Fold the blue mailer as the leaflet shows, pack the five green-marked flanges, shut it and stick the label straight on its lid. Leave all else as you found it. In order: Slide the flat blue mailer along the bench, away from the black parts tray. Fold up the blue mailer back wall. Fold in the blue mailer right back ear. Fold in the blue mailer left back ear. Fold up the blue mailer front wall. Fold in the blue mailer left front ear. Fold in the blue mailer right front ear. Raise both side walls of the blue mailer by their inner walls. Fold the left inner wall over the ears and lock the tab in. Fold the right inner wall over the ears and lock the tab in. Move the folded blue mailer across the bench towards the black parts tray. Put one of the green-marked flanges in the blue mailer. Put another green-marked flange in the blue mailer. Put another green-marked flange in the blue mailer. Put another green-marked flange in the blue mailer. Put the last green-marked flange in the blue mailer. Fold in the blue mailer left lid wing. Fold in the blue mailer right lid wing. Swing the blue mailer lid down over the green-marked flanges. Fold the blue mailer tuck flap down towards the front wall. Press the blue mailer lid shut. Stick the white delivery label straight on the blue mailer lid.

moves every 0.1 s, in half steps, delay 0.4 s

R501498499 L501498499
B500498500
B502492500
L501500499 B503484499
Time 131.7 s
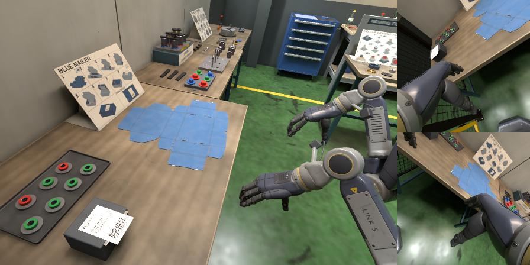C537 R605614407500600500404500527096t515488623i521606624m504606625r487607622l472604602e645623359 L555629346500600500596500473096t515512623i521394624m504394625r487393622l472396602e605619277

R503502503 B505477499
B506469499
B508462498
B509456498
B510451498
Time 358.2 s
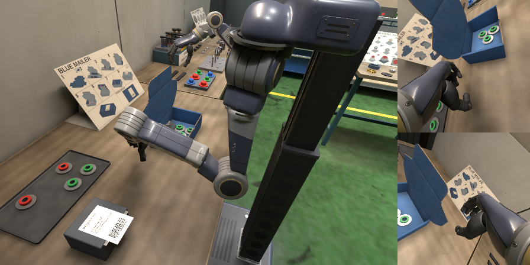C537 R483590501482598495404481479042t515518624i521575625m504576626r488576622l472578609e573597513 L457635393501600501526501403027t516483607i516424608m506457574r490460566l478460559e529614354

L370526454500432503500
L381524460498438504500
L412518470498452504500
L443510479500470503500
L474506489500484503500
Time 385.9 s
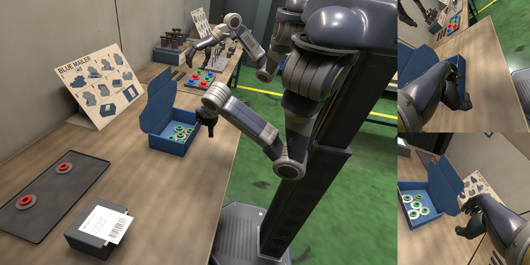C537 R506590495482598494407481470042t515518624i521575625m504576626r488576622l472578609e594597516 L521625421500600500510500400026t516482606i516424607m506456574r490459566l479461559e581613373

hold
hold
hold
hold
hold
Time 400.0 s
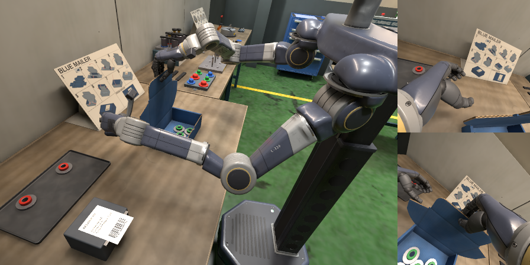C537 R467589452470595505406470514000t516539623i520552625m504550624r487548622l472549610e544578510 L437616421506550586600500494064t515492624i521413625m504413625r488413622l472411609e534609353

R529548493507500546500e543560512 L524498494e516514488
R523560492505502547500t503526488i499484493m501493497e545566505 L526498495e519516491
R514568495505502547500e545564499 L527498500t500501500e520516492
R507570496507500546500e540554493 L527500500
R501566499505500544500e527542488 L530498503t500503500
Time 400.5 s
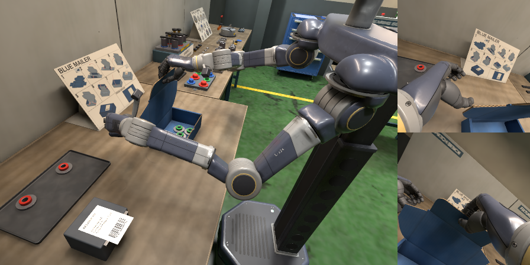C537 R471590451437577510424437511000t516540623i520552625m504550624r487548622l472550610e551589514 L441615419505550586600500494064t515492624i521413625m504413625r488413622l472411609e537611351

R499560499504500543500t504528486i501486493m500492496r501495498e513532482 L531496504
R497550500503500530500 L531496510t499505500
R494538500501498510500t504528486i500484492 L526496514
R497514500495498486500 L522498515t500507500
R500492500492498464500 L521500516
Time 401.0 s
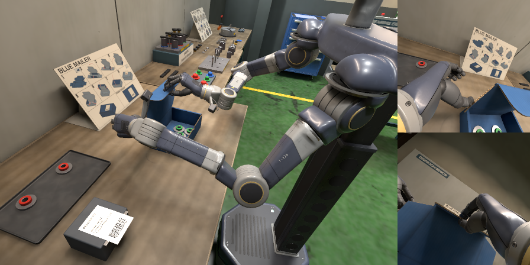C537 R475601450409540514460408506000t515538624i519552625m505552625r487550622l473548609e562603514 L448615418505550586600500494061t515490624i521413625m504413625r488413622l472411609e542615349

R500478500489498453500 L516498515t501507500
R499472499489500453500e487480507 L512498513t501507500
R499478499493500463500 L509498510
R500486497495498474500 L507498507
R500494497 L506498503
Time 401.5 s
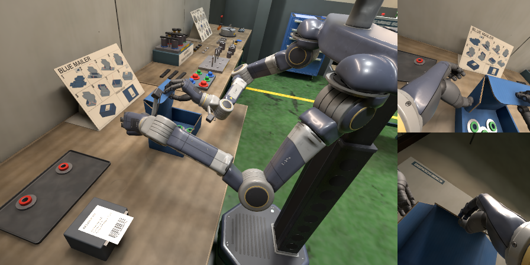C537 R475602450407534515467406504000t515538623i522552625m504554626r486552623l473548609e562604513 L455614421505550586600500494062t514491624i521413625m504413625r488413622l472411609e547619349

R500500497497500494500 L504498502t503502499
hold
Lt503501500
L501498501t502497500i500505500m500504500r500504500l500502500
L507498510t501494501m500505500r500505500l500503500
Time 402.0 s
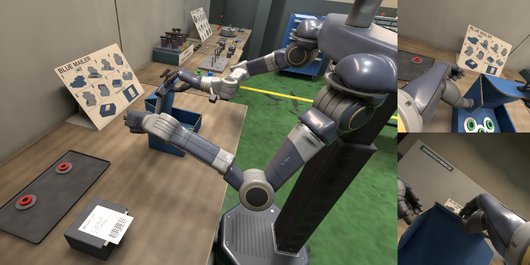C537 R475597450419558512443418509000t515539623i522552625m504551625r487550622l473548609e560600514 L457614424506550586600500494067t514495625i521413625m504413625r488413622l472411609e547620349

L511498520i500505500m500505500r500505500l500502500
L513500526t501494500i500505500m500505500r500505500l500499499
L512502527i500505500m500505500r500505500l499497498
L509502524t501495500i500505500m500505500r500505500l499497498
L506500521t501495500i500505500m500505500r500505500l499492498
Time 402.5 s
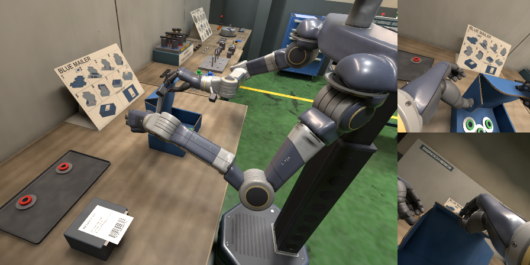C537 R475597450420558512442419509000t515539623i522552625m504552625r486550622l473548609e559600514 L458614425506550586600500493060t514493624i521418625m504417625r488417622l473416611e548620350

L505500520t501495500i500505500m500505500r500505500
L505502517t501495500i500505500m500505500r500505500
L504502516t501495500i500505500m500505500r500505500
L504500516t501496500i500505500m500505500r500505500
L502500514t501501500i500505500m500505500r500505500
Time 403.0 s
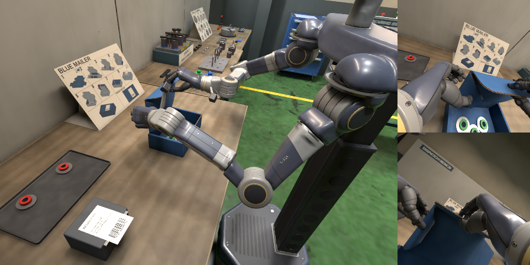C537 R475597450420558512442419509000t515539623i522552625m504552625r486550622l473548609e559600514 L460614432506550586600500493046t514486624i521425625m504425625r488424622l473414610e548620352

Rt502528487m501493497r501496498 L502500511i500505500m500505500r500505500
L502500509i500505500m500505500r500505500
L502500509i500505500m500505500r500505500
L501500507i500505500m500505500r500505500
L501500507i500505500m500505500r500505500
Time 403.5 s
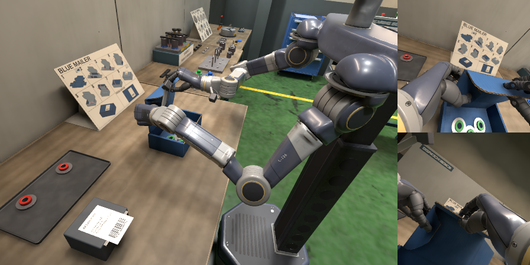C537 R475597450420558512442419509000t515539623i522552625m504552625r486550622l473548609e559600514 L460615436506550586600500493034t514482624i521433625m504433625r488432622l472410609e547620354

L501500507i500505500m500505500r500505500
L503500506i500505500m500505500r499500500
L503500503i500505500m500506500
L504500504i500506500m500500499
Lt501492499i500503498m500502498r500501499
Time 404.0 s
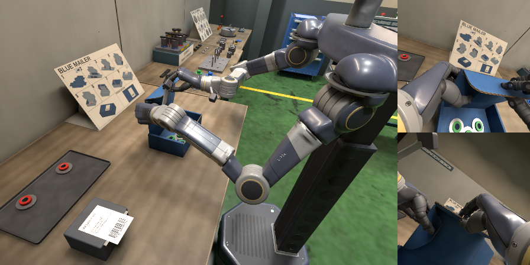C537 R475597450420558512442419509000t515539623i522552625m505552625r486550622l473548609e559600514 L460615438506550586600500493028t514484624i521441625m504441626r488439622l472410609e546620354

L506500503t502479497i499508496m500505497r501503499
Lt503469493i499514493m501509496r501504499l500501500
Lt503473492i499516492m501510495
Lt502481494i499519492m501513495r500504499l500501500
Lt501485495i499519492m500513495r500504499l501502501
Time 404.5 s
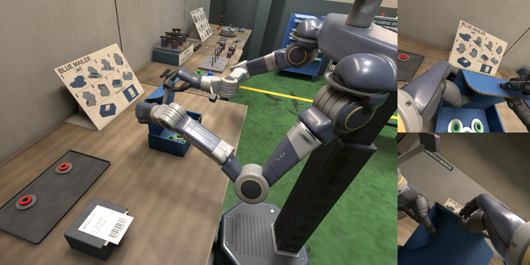C537 R475597450420558512442419509000t515539623i522552625m505552625r486550622l473548609e559600514 L460615439506550586600500494023t514482624i521445626m504443625r487440621l472410609e546620355

hold
R499506499 Lr500504498
R499506499 Ll500499500
L507502499
Rt501521491i498488495m500495497r501497499
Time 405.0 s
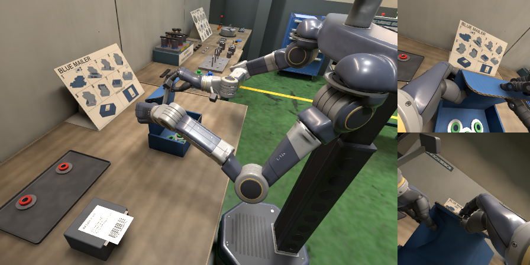C537 R475597450420558512442419509000t515539623i522552625m505551625r486550622l473548609e559600514 L460615439505550586600500494003t515466622i519448625m503447625r488443621l472412610e546620355

Rt500508497i499496498m500498499r500499500
Rt500499500i500501500m500501500r500501500l500501500
Rt500498500i500502500m500502500r500502500l500502500
Rt500497500i501504500m500504500r500504500l500504500
Rt500497500i500504500m500504500r500503499l499505500
Rt500489500i501514500m500513500r500518499l499520501
Rt500481501i500522500m500521500r500522500l499524501
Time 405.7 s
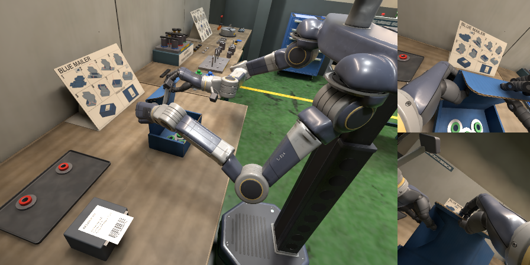C537 R475597450420559512442419509001t515536624i522553625m505552625r486550622l473548609e559600514 L461615439505550586600500494003t514467622i519449625m503447625r487444620l472412610e546620355

Rt500475500i498532498m500523500r500523500l499526501
Rt500482500i498521500m499516500r501520500l500521500
Rt500490500i499509500m499512500r501512500l501512499
Rr501507500l501506499 Lt501482494
Ri500498501
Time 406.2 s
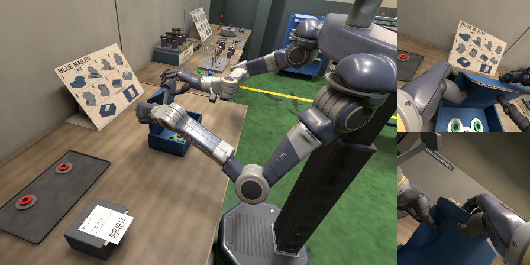C537 R475598449420559512442419509035t515522624i523572625m505571625r486571622l472571610e559601514 L461615439506550586600500493004t514468622i519450624m503448625r488444620l472412610e547620355

hold
hold
hold
hold
hold
hold
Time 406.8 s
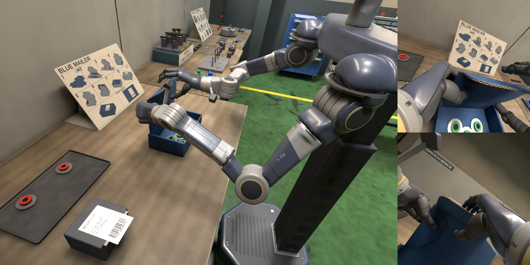C537 R475598450420559512442419509064t515507624i521586626m504586625r487587622l473588609e559601514 L461615439506550586600500493004t514468622i519450624m503448625r488444620l472412610e547620355

R507498499
R516496496
R535490497500496500500
R555484506501492499500e524498526
R568484535500484497500e560484562
R570486564499476496500e601458600
R563488583499470496500e627404620
R554494594499468493500e651376608
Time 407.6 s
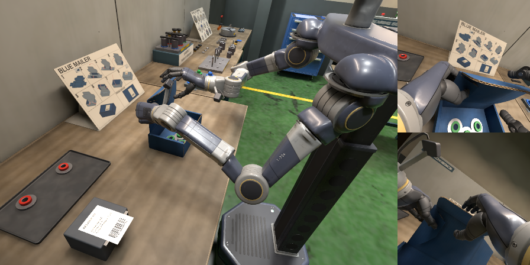C537 R480596449420559510441419508064t515507624i521586626m504586625r487587622l473588609e561601515 L461615439506550586600500493004t514468622i519451624m503448625r488445620l472412610e547620355

R546502594492476488500e661406569
R535506585482484487500e647448530
R520506572468496486500e603476506
R508510558458508484500
R499512550454514483500
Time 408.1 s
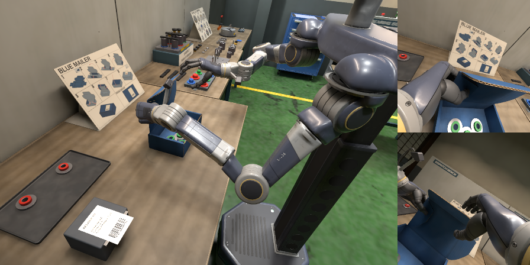C537 R496594468423563491437422494064t515507624i521586626m504586625r487587622l473588609e589584540 L461615439506550586600500493004t514468622i519451624m503448625r488445620l472412610e547620355

R497514547453516481500
R498514548453518481500
R498514548454518480500
R500514547453518481500
R500514547453518481500e510468505
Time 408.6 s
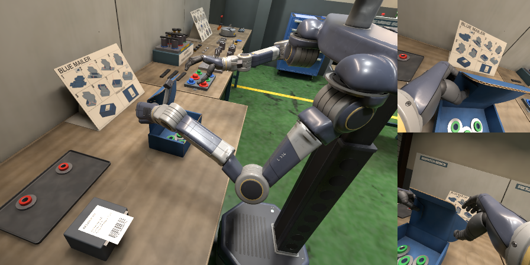C537 R500597485431566470428435522064t515507624i521586626m504586625r487587622l473588609e615578543 L461615439506550586600500493004t514468622i519451624m503448625r488445620l472412610e546620355

R500514547453518481500
R498514545453516481500
R490520545458512481500
R474524543465508483500
R446530539476498489500
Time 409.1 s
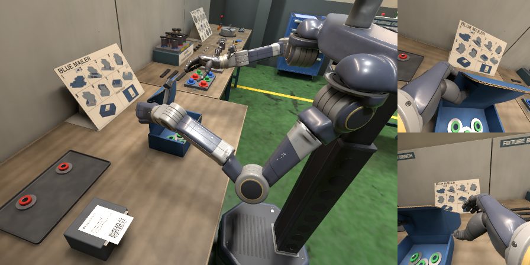C537 R499601498436560452425468558064t515507624i521586626m504586625r487587622l473588609e620573543 L461615439506550586600500493004t514468622i519451624m503448625r488445620l472412610e546620355

R419538536487488495500
R404542534494482497500
R400542530500480497500 Lt500482494i501516492m502511494r500502500
R418530524503482500500e396488484
R446520515501488501500e428504484
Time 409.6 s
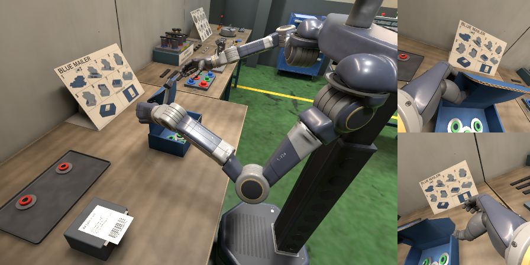C537 R490607509441550436426499567064t515507624i521586626m504586625r487587622l473588609e614562545 L461615439506550586600500493004t514468622i519451624m503448625r488445620l472412610e546620355

R474514507503494500500e461506490
R493502501503498500500 Li500515493m499510495r500503499
R501500499
hold
hold
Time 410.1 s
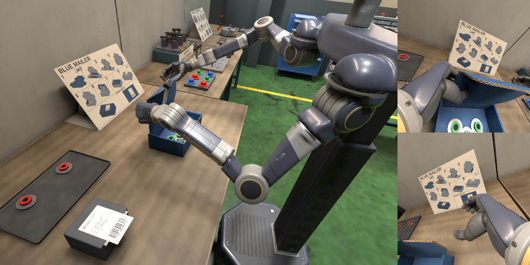C537 R469616515452550428417500555064t515507624i521586626m504586625r487587622l473588609e585556543 L461615439506550586600500494003t514468622i520451624m506449625r487445621l472412610e547620355

hold
hold
R501500499
hold
R501500499
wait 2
R498498491
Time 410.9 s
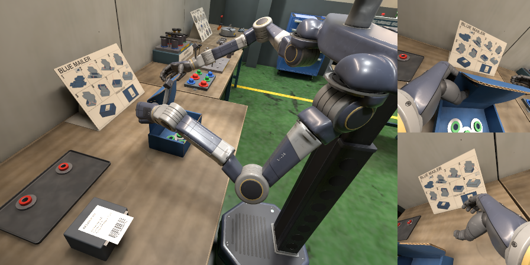C537 R468616515452550428417500555064t515507624i521586626m504586625r487587622l473588609e584556542 L461615439506550586600500493003t513469623i519451624m503449625r487445621l472412610e547620355

R494498481 L503506500
R490498466
R486498456 L501508501
R488498451
R496498455500498500500 L503508500
R511496465
R527496473
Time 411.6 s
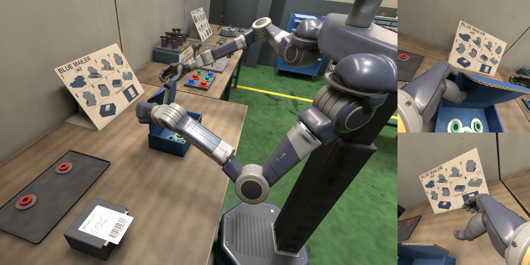C537 R467616512452550428417500555064t515507624i521586626m504586625r487587622l473588609e582557542 L461615439506550586600500493003t513469623i519451624m503449625r487445621l472412610e547620355

R538494476
R542492475
R539494469
R531494463t501497500
R523496460
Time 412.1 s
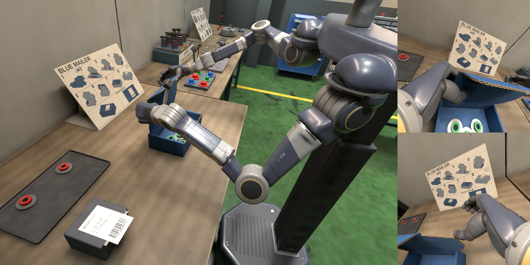C537 R468616501453550428416500554063t515508625i521586626m504586625r487587622l473588609e583560542 L461615439506550587600500493003t513469623i519451624m503449625r487445620l472412610e547620355

R516496458t502495500
R509496462t502494500
R504498472t503493500
R502498485t503492500
R500498492t504493500
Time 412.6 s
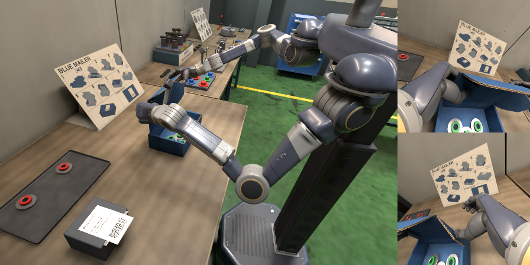C537 R477615492453551428416500555060t513511624i521586626m504586625r487587622l473588609e591565544 L461615439506550586600500493003t513469623i519452624m503449625r487445620l472412610e547620355

Rt503494499
Rt503495499
hold
R500498494t501502501i500497500m500496500r500496500l500497500
R499498484t500505501i500496500m500495500l500496500
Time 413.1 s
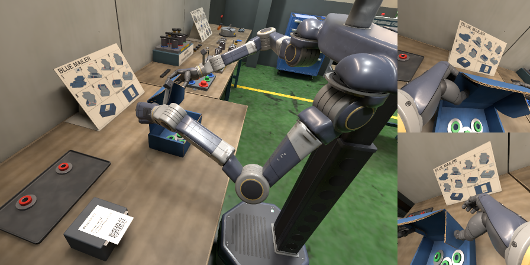C537 R478614488453550427416500554064t514507625i521586626m504586625r487587622l473588609e591567544 L461615439506550586600500493003t513469623i519452624m503449625r487445620l472412610e547620355

R497500476m500495500r500495500l500496500
R494500473t501504500i500496500m500495500r500495500l500497500
R493500471t500504500i500495500m500495500r500495500l500496500
R493500474t500504500i500495500m500495500r500495500
R492500477t501505500i500495500m500495500r500495500l500497500
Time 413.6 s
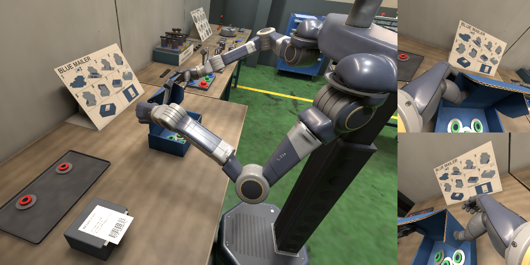C537 R478614487453550427416500554062t514506624i521584626m504583625r488584622l473585610e590567544 L461615439506550586600500493003t513469623i519452624m503449625r487445620l472412610e547620355

R492502480i500494500m500495500r500495500l500497500
R491500481t501505500i500494500m500495500r500494500l500497500
R491500484t501505500i500494500m500495500r500494500l500497500
R492500486t501499500i500494500m500495500r500494500l499497500
R493500487i500494500m500495500r500494500l499497500
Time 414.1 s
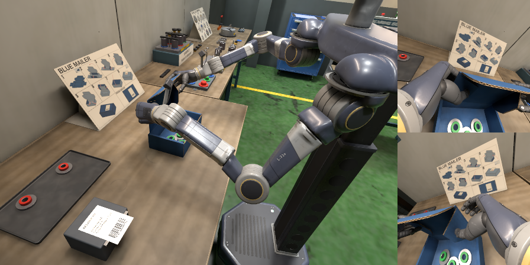C537 R476614480454550427416500554048t514513624i521577626m504576625r488576622l473580610e587571542 L461615439506550586600500493003t513469623i519452624m503449625r487445620l472412610e547620355

R495500488i500493500m500495500r500494500l500497500
R495500491i500493500m500495500r500494500l500496500
R495500491i500493500m500495500r500494500l500496500 Lt501482494i500513494m502510494r500503499
R496500493i500493499m500495500r500494500l500496500
R498500491i500493499m500495500r500494500l500495500
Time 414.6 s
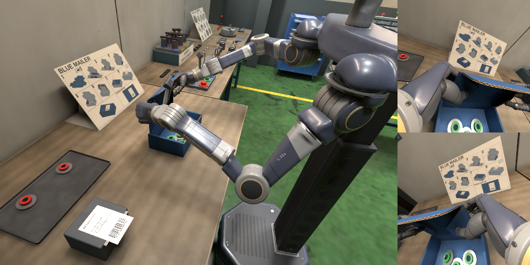C537 R474615476454550427416501554038t514515624i521567626m504568625r488567622l472575610e583574541 L461615439506550586600500493003t513469623i519451624m503449625r487445620l472412610e547620355

R498500491i500494500m500495500r500494499l500495500 Li499511495
R499500493i500496500m500495500r500494499l500494500
R499500496i500496500m500495500r500495500l500494500e492500497
R499500493m500495500r500500499l500494500e492502497 Li498509495
Rt501510500i500498499m500499499r500498499l500491500e496504498
